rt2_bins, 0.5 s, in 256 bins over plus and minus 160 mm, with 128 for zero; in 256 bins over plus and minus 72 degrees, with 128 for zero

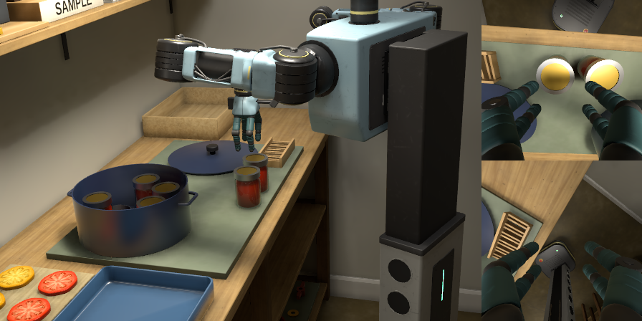R 449 -394 209, 0 0 -100, -55 -84 0, 60, tips 18 -38 131, 19 38 131, -19 39 131, -19 -38 131. L 404 19 168, 0 1 -100, -47 88 1, 61, tips 19 39 131, 19 -38 131, -19 -38 131, -19 38 131. Base. Camera -730 1251 777, 64 -68 -37, -74 -67 -6

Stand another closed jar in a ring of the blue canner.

0 128 128 128 128 128 128 118 128 128 128 128 128 128 128 128 128 128 128 128 127 125 128 128 128 128 117 128 128 128 128 128 128 128 128 128 128 128 128 128 128 128
